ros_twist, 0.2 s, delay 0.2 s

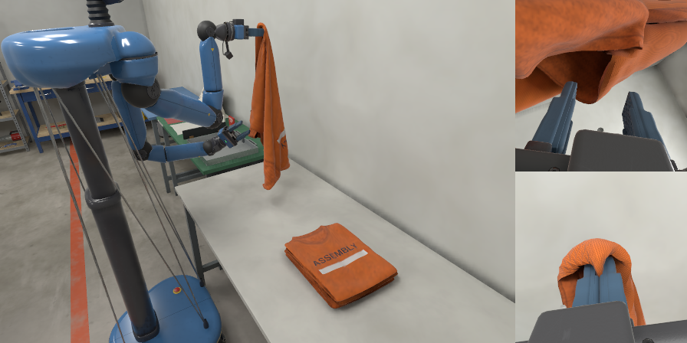R 603 -31 808, 100 -1 -9, -1 -100 1, 5. L 526 25 401, 60 -61 52, -54 18 82, 48. Base. Camera -55 -1251 902, 40 79 -46, 88 -47 -5

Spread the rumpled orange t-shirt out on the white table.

right_twist: {linear: {x: 0.000, y: 0.000, z: 0.000}, angular: {x: 0.00, y: 0.00, z: 0.00}}
right_gripper: {position: 0.000}
left_twist: {linear: {x: 0.009, y: 0.000, z: 0.003}, angular: {x: -0.37, y: 0.13, z: -0.13}}
left_gripper: {position: 0.048}
cmd_vel: {linear: {x: 0.000, y: 0.000}, angular: {z: 0.00}}
